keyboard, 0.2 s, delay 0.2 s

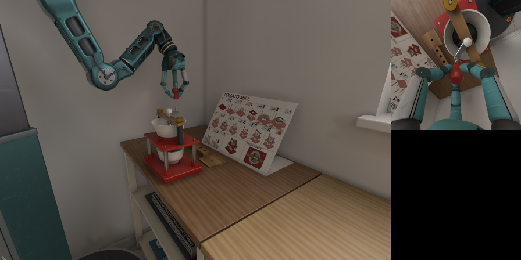R -81 119 821, 3 100 -2, -89 3 45, 16, tips 0 -15 151, 15 9 152, -15 9 151. Base. Camera 420, 0 32 95, 100 1 0

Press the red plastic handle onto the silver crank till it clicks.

> f9 s3 k1 x15
